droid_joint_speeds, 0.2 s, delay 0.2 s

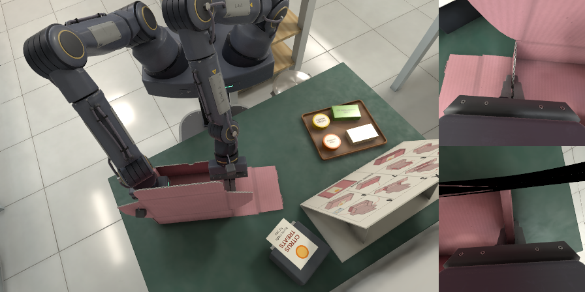R joints 7 56 3 91 -39 38 29, 513 -210 15, 1 0 -100, -3 -100 0, 9. L joints -52 76 -40 103 -15 -10 54, 536 19 25, 57 -2 -82, -3 -100 0, 3. Torso joints 566. Base. Camera 835 21 886, -48 -2 -87, 11 99 -8

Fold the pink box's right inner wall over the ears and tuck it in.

[0.00, 0.00, 0.00, 0.00, 0.00, -0.01, 0.00, 0.76, 0.00, 0.00, 0.00, 0.00, 0.00, -0.01, 0.00, 1.00, 0.002, 0.000, 0.000, 0.00]
